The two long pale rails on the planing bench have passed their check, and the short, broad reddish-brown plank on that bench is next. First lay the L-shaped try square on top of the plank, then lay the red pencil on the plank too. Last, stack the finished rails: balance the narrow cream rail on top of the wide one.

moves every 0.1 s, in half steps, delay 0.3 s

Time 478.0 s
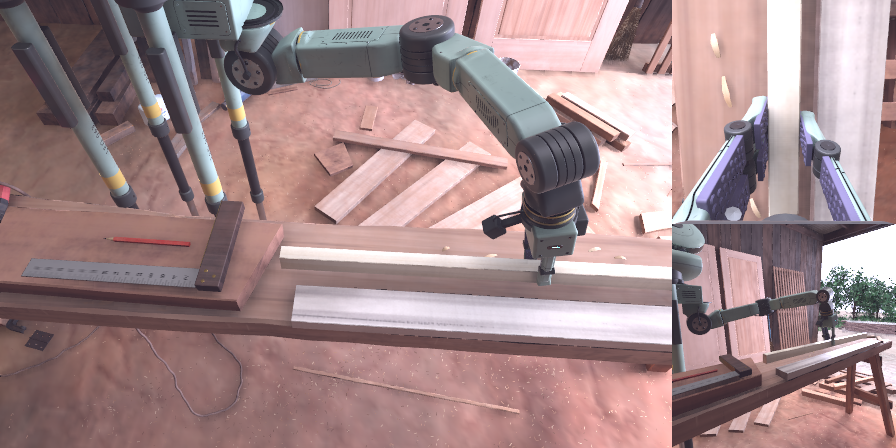C552 R581645341529596498494500400024e539602428

R500496498
R502498487
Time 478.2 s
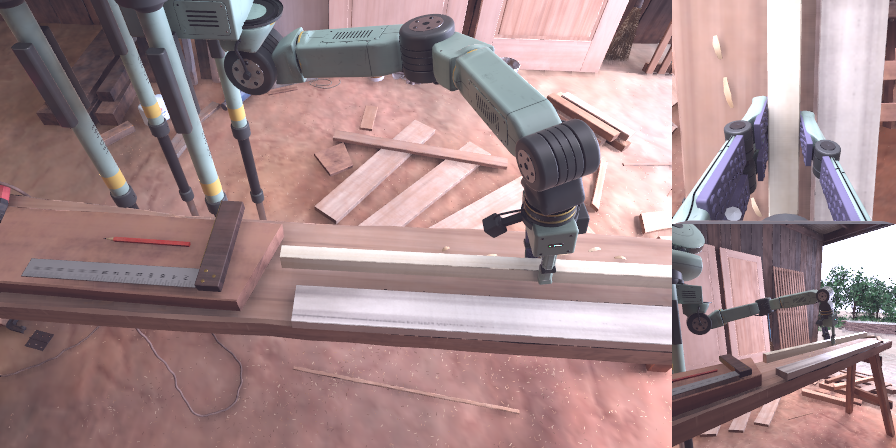C552 R581645341530595498494500400024e539601428

R503498473
R507498450
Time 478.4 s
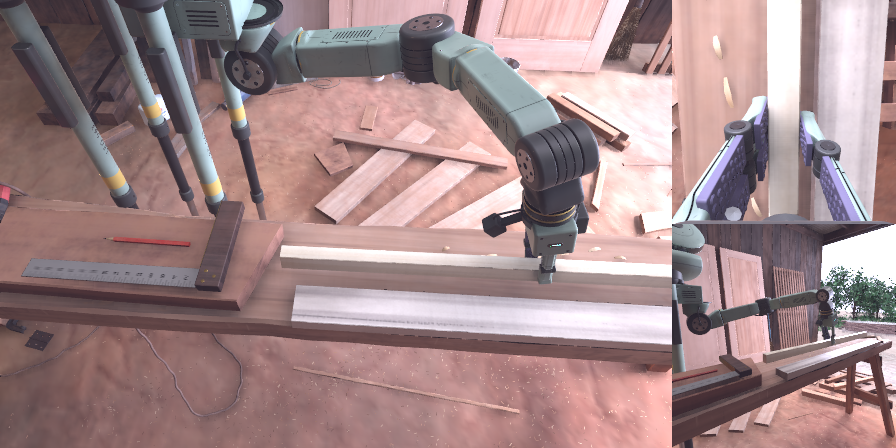C552 R581645341530595498494500400024e539601428

R510498429
R508506430
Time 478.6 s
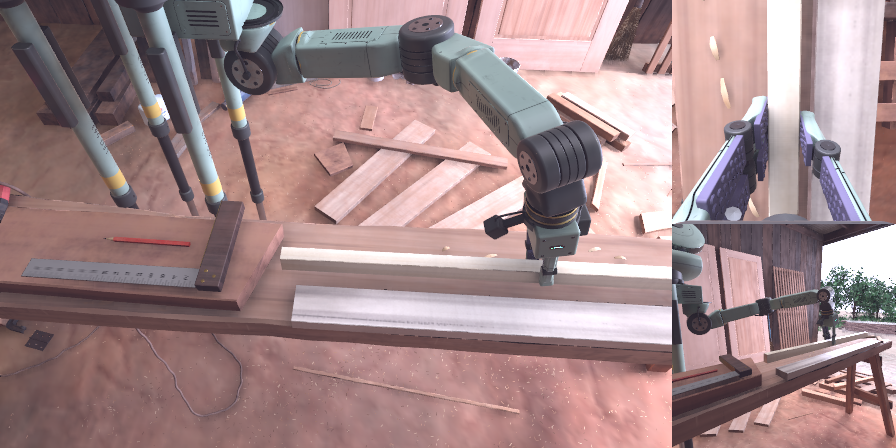C552 R581645339530596498494500400024e539602427

R506512444
R505516471
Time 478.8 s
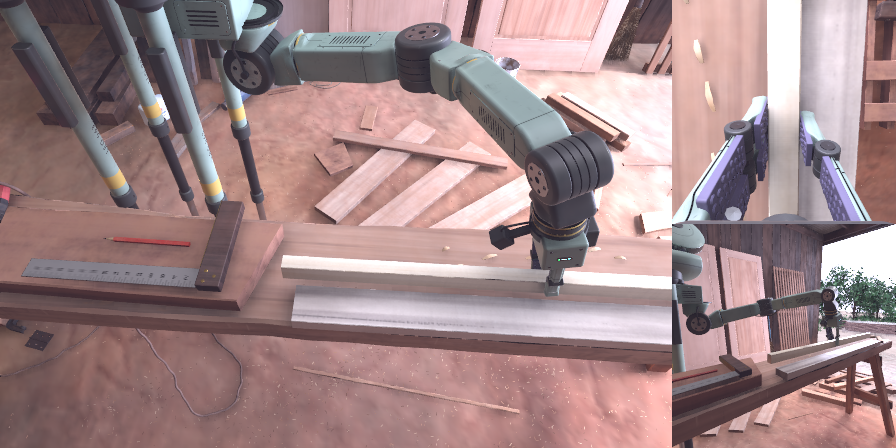C552 R582645334529596499494500400024e537602421

R502514489
R502508500
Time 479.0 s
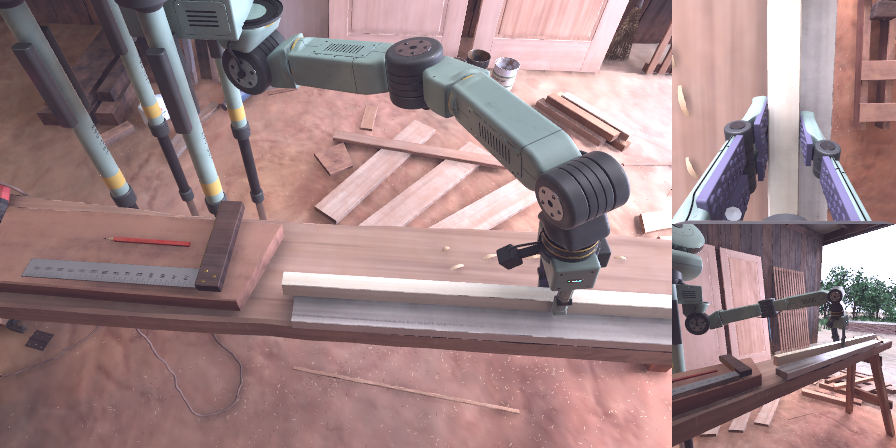C552 R583646326529596499494501400024e532603411

R500500500
hold
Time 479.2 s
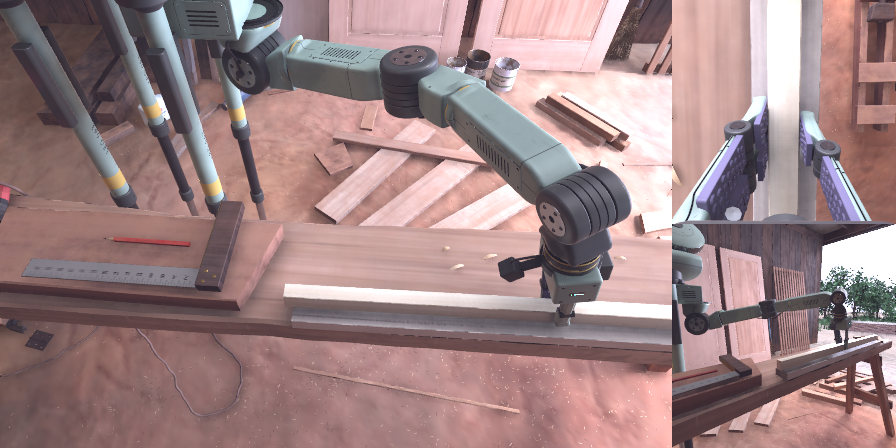C552 R583648324530595499494501400024e529604407

hold
R500502500500502500518
